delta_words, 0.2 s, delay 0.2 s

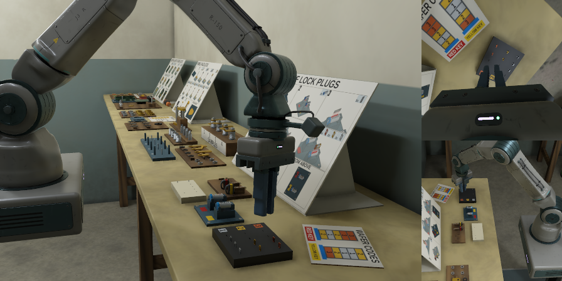R 92 264 670, -3 99 -11, -65 -10 -75, 12. Camera 331, 0 22 98, 100 0 0

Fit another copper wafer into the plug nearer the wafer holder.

R right 15 down 16 near 30 tipaway 3 cw 18 tipright 2
